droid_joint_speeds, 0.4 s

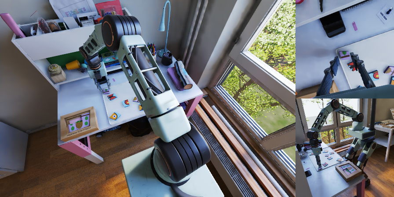R joints -5 60 19 72 -21 52 32, 620 168 56, 0 0 -100, -7 -100 0, 46. Torso joints 284. Base. Head -22 55. Camera -13 108 729, 53 -21 -82, -37 -93 0

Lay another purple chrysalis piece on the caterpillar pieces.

[-0.01, 0.07, -0.03, 0.04, -0.02, -0.14, 0.02, 0.67, 0.000, 0.000, 0.000, 0.000, 0.00, 0.00]
